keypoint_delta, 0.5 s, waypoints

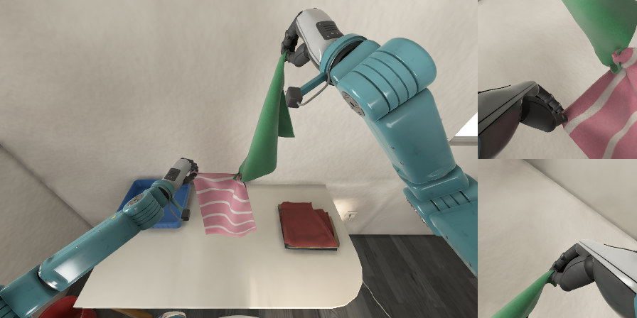R 104 89 428, -18 53 83, -11 -85 52, 0, tips 15 46 121, 22 55 126, 6 54 124. L -158 453 433, 17 74 65, -20 67 -72, 0, tips 19 -41 124, 21 -55 125, 6 -47 122. Base. Head 0 42. Camera 1011, 0 67 74, 100 0 0

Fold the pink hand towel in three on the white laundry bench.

R497500501499500501499501501t506529482i498475486m499490494 L497501501501499500501499500t502465480i499526487m499505497 B500500500
